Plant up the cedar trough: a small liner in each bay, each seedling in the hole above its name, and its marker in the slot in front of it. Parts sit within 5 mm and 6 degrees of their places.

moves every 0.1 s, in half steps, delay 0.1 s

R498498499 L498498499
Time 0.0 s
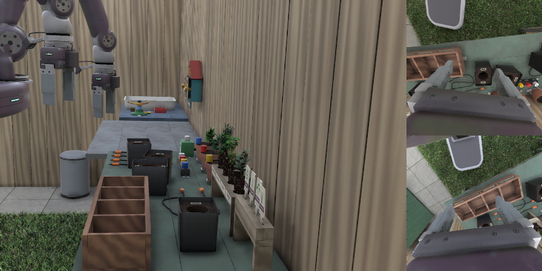C511 R413535532501600500516500599094e374428501 L423554611499600499516501599094e397435595

R498498499 B500503503
B499512510
B499525519
B498537527
B497546534
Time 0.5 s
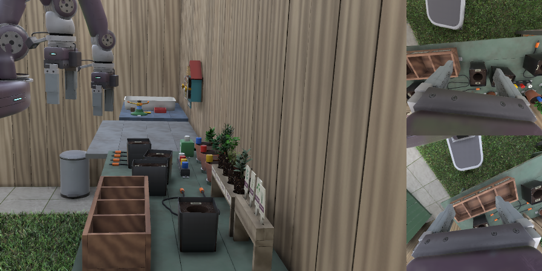C511 R414535543501600501511499599094e377428513 L420553623499600500511500599094e394435607

B496553540
B496556543
B495557544
B495556543
B496551539
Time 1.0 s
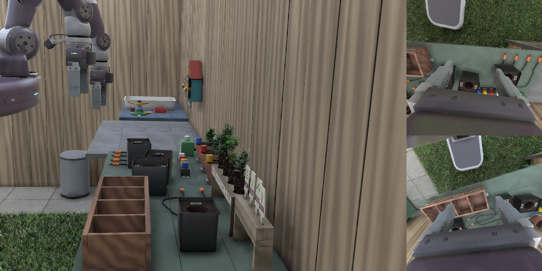C511 R413535583501600500496500600094e380428541 L407554662499600499496501600094e385435637

B497544534
B498534526
B499523517
B499510508
hold
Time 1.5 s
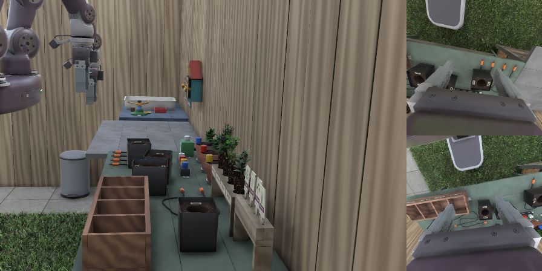C511 R408535609501600500486500599094e380428567 L394554688500600499486501599094e374434662

hold
hold
hold
hold
hold
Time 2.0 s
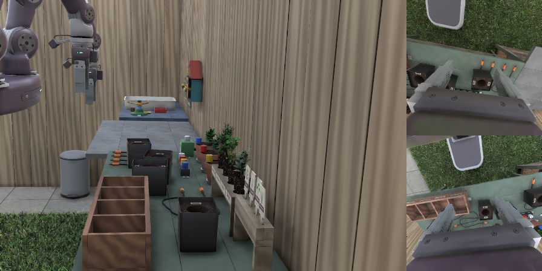C511 R408535608501600500486500599094e380428568 L394554687500600499486501599094e374435663

hold
hold
hold
E499500
E486500
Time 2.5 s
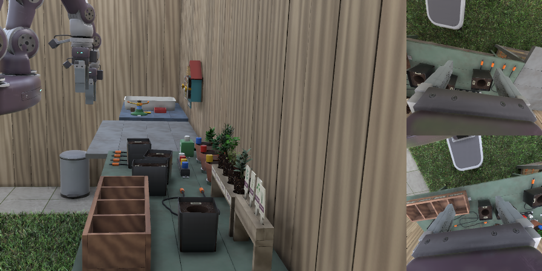C511 R408535608501600500486500599094e380428568 L394554687500600499486501599094e373435663

E459499
E425497
E398496
E387496
E395497
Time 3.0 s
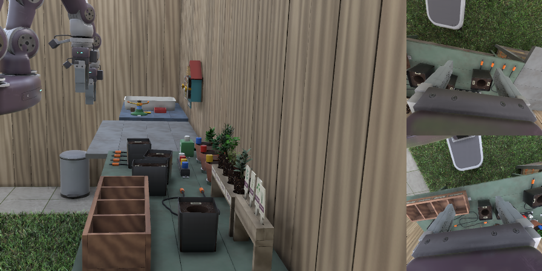C511 R408535608501600500486500599094e380428568 L394554687500600499486501599094e374435663

E422498
hold
hold
hold
hold
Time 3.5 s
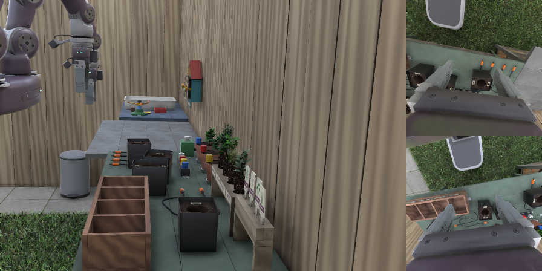C511 R408535608501600500486500599094e380428568 L394554687500600499486501599094e373435663

hold
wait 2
R501502482 L509502493500494500500
R504506460 L520508489500486500500
R507510434 L533516482500478500500
R508516414 L546522476500472500460
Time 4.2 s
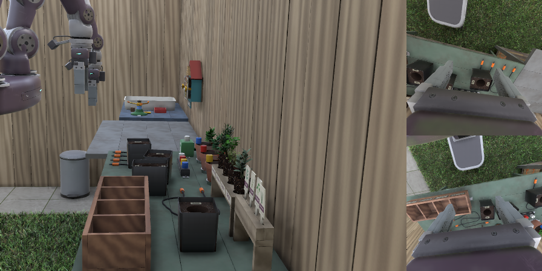C511 R409536603501600500486500599094e380428566 L397556686499600499479501598094e375436664

R510518400 L554526473500466498460
R513520393 L556528472500464498460
R512520389 L558530472500462498470
R512520389 L560530472500462498500
R512520389 L558528472500462498500
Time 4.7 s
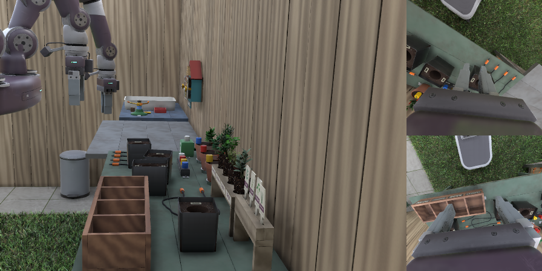C511 R412542573500600501486499599094e380425553 L414564678499600499446500584024e390444662

R511520391498500500500 L558528472500462498500
R511520391 L558528472500462498500
R512520389e518510460 L558528472500462498500
R510520386e520514456 L560530472500462498500
R512520389 L558530472500462498500
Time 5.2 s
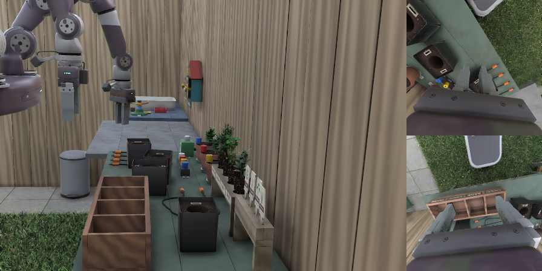C511 R415547546500600501486499599094e384427544 L429572672499600500422499562024e400451659

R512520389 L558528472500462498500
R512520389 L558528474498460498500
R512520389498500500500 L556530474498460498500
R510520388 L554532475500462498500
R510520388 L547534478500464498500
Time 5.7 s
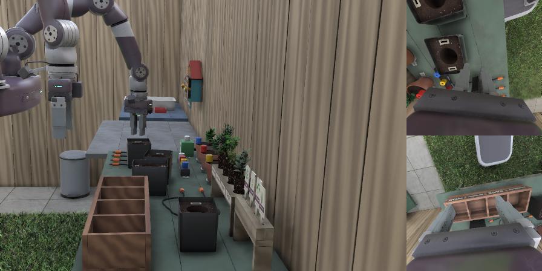C511 R418553517500600502486498599094e391431529 L444581664499600500405499530024e410462655

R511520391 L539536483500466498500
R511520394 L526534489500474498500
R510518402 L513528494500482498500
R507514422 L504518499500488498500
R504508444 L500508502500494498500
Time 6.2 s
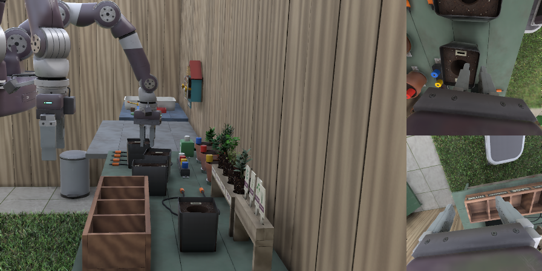C511 R422559488500600501486499599094e397440509 L453590661499600500400499505024e417474652

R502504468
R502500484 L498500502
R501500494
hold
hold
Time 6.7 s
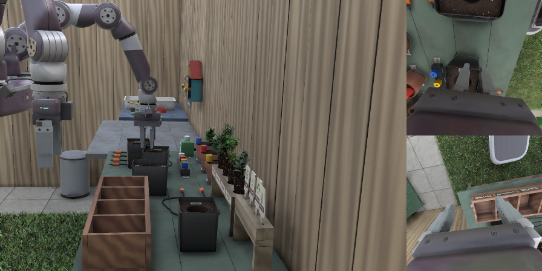C511 R422560483500600500486500599094e397442506 L453591661500600500400500504024e417474652

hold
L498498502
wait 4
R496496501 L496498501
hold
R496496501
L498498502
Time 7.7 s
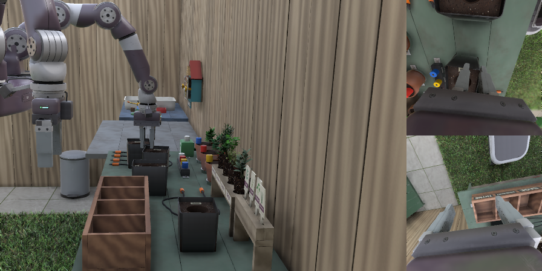C511 R422559483500600500486500599094e397441507 L452590661500600500400500504024e417474652

hold
hold
L496498516500498500500
L491498533
L487500553498496498500
L483500566
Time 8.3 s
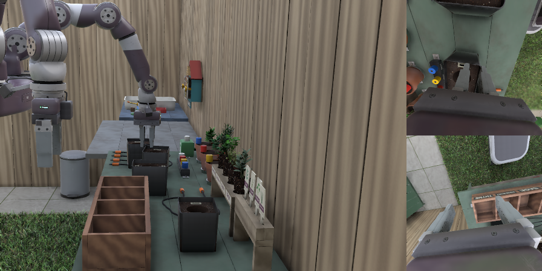C511 R422559483500600500486500599094e397441507 L451590666500600500400500503024e417474655

L484500560500496500500
L488498545
L492498527
L496500514
L497500506
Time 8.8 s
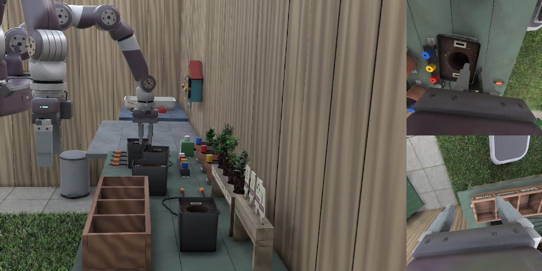C511 R422559483500600500486500599094e397441507 L449591678500600500400500500024e414475664

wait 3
L498498500
hold
hold
L494512499500498500500
L492524497
L494530497
